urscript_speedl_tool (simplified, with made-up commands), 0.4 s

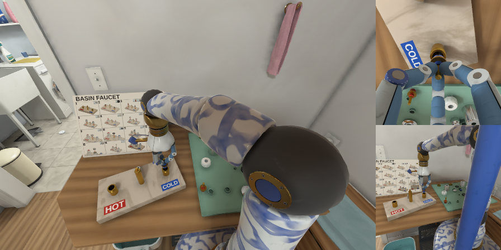R -93 449 345, -1 100 0, 40 0 92, 4, tips 0 -10 147, 9 5 147, -9 5 147. Base. Camera 570, 0 62 78, 100 0 0

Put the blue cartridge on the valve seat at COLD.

speedl(in_tool([-0.002, 0.002, 0.034, 0.03, -0.04, 0.00]), a=5)
rq_move(255)
set_thumb([0.000, 0.000, 0.000])
set_index([0.000, 0.000, 0.000])
set_middle([0.000, 0.000, 0.000])
set_base([0.000, 0.000, 0.000])
